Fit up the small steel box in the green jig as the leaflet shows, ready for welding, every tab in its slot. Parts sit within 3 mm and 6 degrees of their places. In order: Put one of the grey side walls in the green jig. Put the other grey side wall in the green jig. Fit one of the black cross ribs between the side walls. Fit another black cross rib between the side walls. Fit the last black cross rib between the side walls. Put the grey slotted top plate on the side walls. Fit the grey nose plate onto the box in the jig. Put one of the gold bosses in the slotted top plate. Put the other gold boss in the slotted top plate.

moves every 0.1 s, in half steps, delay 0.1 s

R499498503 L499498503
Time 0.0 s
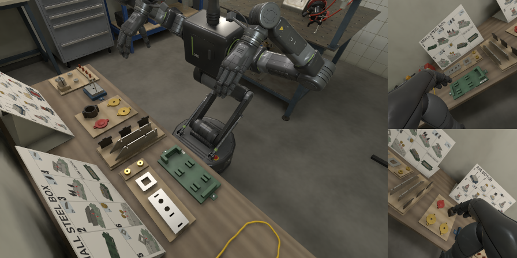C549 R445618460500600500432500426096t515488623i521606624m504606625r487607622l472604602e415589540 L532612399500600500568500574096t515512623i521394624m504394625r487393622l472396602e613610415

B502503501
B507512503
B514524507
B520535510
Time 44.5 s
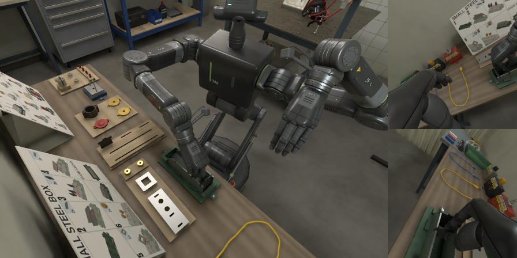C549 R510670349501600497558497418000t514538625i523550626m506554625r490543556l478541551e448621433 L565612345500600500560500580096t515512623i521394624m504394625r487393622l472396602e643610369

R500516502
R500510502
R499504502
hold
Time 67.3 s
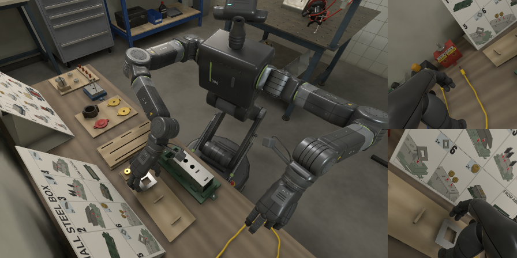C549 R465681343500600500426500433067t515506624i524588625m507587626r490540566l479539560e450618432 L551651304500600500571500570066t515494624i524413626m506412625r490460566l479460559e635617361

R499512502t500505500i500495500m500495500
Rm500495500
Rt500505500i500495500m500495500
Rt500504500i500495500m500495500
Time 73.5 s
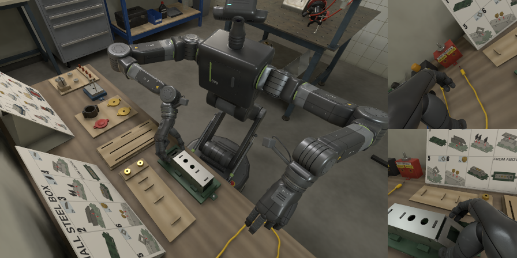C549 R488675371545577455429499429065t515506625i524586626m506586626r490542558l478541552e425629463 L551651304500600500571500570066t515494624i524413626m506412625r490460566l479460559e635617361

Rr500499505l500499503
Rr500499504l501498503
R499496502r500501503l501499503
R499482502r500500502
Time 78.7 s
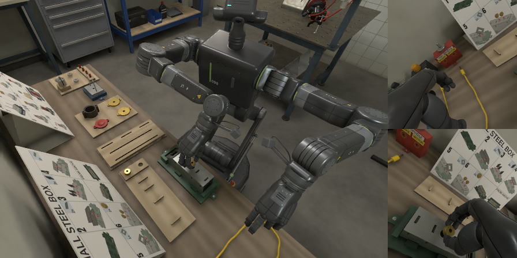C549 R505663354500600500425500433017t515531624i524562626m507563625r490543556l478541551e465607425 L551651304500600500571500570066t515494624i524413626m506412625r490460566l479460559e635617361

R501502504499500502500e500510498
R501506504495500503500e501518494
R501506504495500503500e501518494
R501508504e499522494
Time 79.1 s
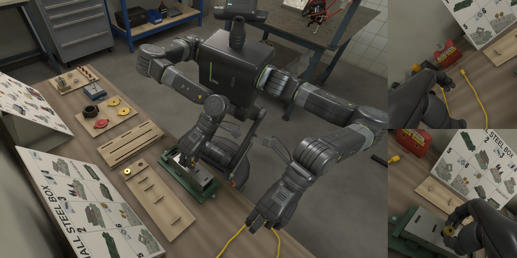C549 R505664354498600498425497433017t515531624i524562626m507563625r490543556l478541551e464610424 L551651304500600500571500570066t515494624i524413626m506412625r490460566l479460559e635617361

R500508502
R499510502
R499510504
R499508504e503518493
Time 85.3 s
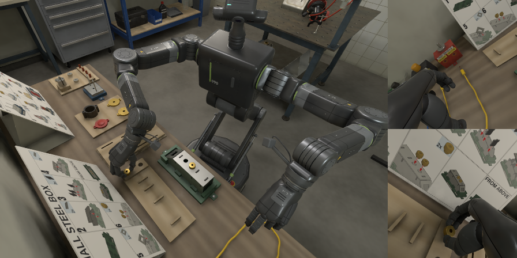C549 R445681354499600499426499433017t515531624i524563625m506564625r490540563l479540557e435625446 L551651304500600500571500570066t515494624i524413626m506412625r490460566l479460559e635617361

R501454504r500500497l500500498
R507428504t500509498r500500497l500500498e506464499
R518412506l500500498e510452498
R547428507t501510498m500495499r500501497l500501498e516458490
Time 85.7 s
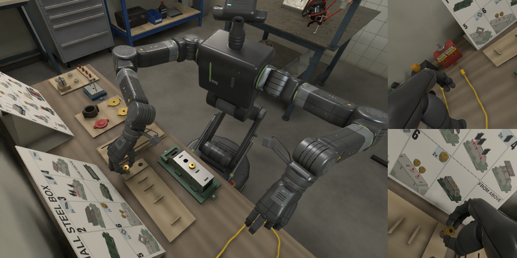C549 R446670354499600499425499433017t515531624i524563625m506564625r490540559l479540554e436618446 L551651304500600500571500570066t515494624i524413626m506412625r490460566l479460559e635617361

R578460510i499496499m500495498l500501498
R604484514t501510497i499495499m500494498l500501498
R621494514r499501499
R627496517l500501499e547486454
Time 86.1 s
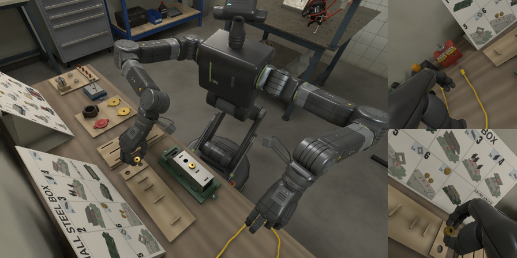C549 R463662356499600499426499433017t515531624i523563625m506564625r490541557l478541552e442614441 L551651304500600500571500570066t515494624i524413626m506412625r490460566l479460559e635617361

R625498517t501511497r499502499e552486453
R621500516e556492452
R610502515e557498454
R583504511e547498464
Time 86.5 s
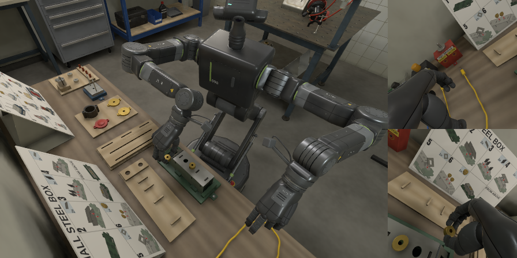C549 R489663359499600499426499433017t515531624i523563625m506564625r490542556l478542551e452612431 L551651304500600500571500570066t515494624i524413626m506412625r490460566l479460559e635617361

R553504508
R522502505
hold
hold
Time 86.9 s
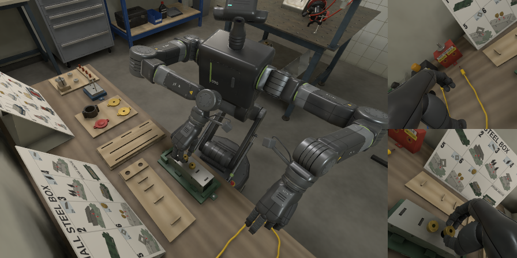C549 R499664360499600499425499433017t515531624i523563625m506564625r490543556l478542551e457612428 L551651304500600500571500570066t515494624i524413626m506412625r490460566l479460559e634617361

hold
R501498504499500502500
R503502503
R503504503497500503500
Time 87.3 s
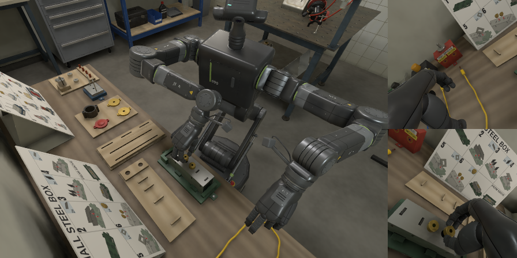C549 R499664360498600499426498433017t515531624i523563625m506564625r490543556l478542551e457612428 L551651304500600500571500570066t515494624i524413626m506412625r490460566l479460559e635617361

R501508504
R501508504
R500510502
R500510502t500510497
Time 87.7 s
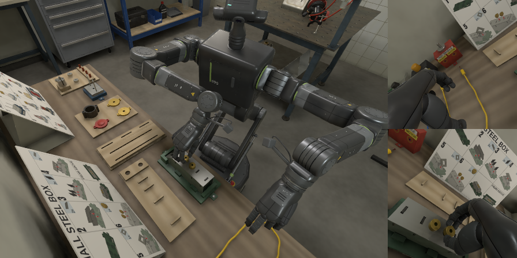C549 R499666360498600498425497433017t515531624i523563625m506564625r490543556l478542551e457613428 L551651304500600500571500570066t515494624i524413626m506412625r490460566l479460559e635617361

R499508502
R499504504
hold
hold
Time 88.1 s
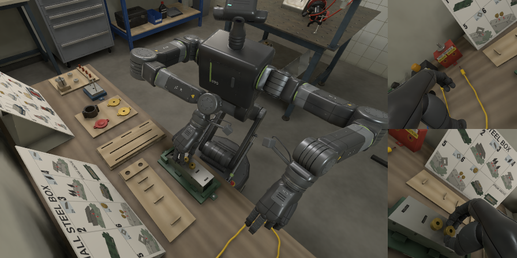C549 R499667360498600497426497433017t515531624i523562625m506564625r490543556l478542551e457614428 L551651304500600500571500570066t515494624i524413626m506412625r490460566l479460559e635617361

hold
Rt500505499i500497499m500497499
Rt499500500i500499500m500499500
R499498502t500499500i500501500m500501500
Rt500498500i500502500m500502500
Rt500498500i500503500m500503500
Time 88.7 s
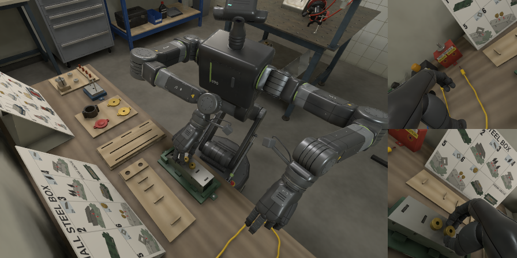C549 R499667360498600498425497433019t514530624i524563625m506565626r490543556l478542551e457614428 L551651304500600500571500570066t515494624i524413626m506412625r490460566l479460559e635617361

Rt500497500i500503500m500503500
R501498504t500494500i500505500m500504500r500500503l501498502
Rt501494500m500502500r500499504l500499503
Rt501494500r500498507l501498506
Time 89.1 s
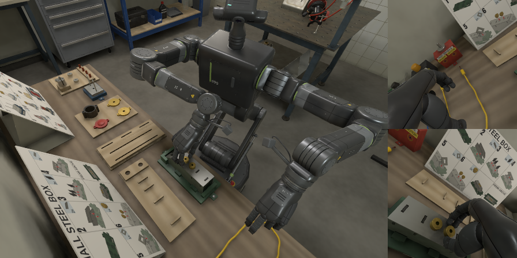C549 R499667360498600498425497433027t514527624i524568625m506569625r490542557l478541552e457614428 L551651304500600500571500570066t515494624i524413626m506412625r490460566l479460559e635617361

R500498502t501496500l500500504
Rr500501503l500500502
Rr500500502l500500502
R492482508t500501500r500500502
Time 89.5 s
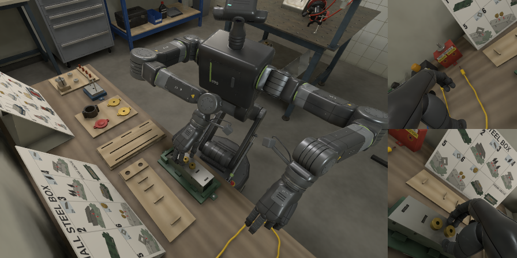C549 R499668360498600498426497433032t515522624i524569625m506569626r490541563l478540556e457614428 L551651304500600500571500570066t515494624i524413626m506412625r490460566l479460559e635617361

R479456517t500502500
R455438535t500495500i500507500m500507500l500500501e464466537
R424434559t500492500i500510500m500510500r500499501e437462564
R401440577e421472584
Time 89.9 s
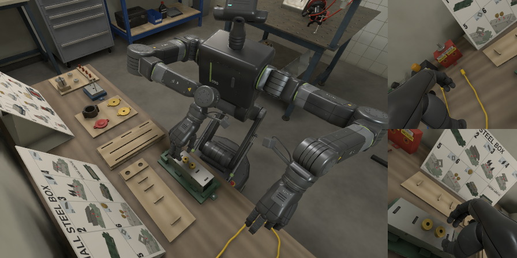C549 R493659365498600497425496433037t515521624i524573625m506573626r490541565l478540558e449608436 L551651304500600500571500570066t515494624i524413626m506412625r490460566l479460559e635617361

R392442583e416480598
R408450573l501499501e437482591
R433464555
R460478532
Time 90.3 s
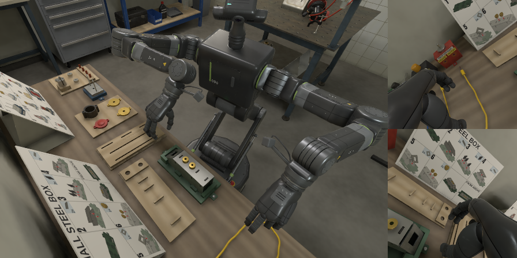C549 R473648380498600497426496433049t515515624i524579625m506579626r490540566l478539559e434605455 L551651305500600500571500570066t515494624i524413626m506412625r490460566l479460559e635617361

R485490514
hold
R499498502
hold
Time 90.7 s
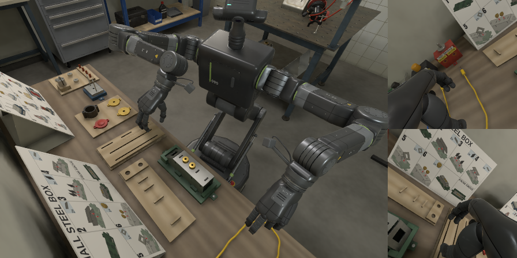C549 R469646382498600498426497433050t515515624i524579625m506579626r490540566l479539560e433605457 L551651304500600500571500570066t515494624i524413626m506412625r490460566l479460559e635617361

hold
hold
hold
hold
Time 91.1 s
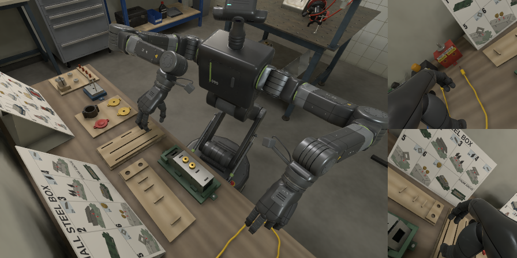C549 R469646383498600498425497433050t515515624i524579625m506579626r490540566l479539560e433605457 L551651304500600500571500570066t515494624i524413626m506412625r490460566l479460559e635617361

hold
hold
hold
hold
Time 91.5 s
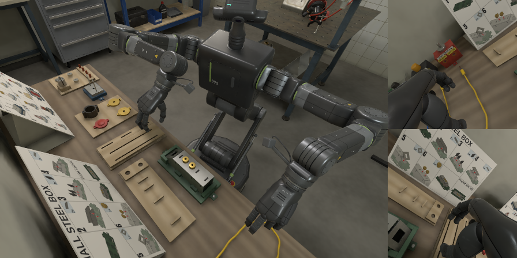C549 R469646383498600498425497433050t515515624i524579625m506579626r490540566l479539560e433605457 L551651304500600500571500570066t515494624i524413626m506412625r490460566l479460559e635617361

done
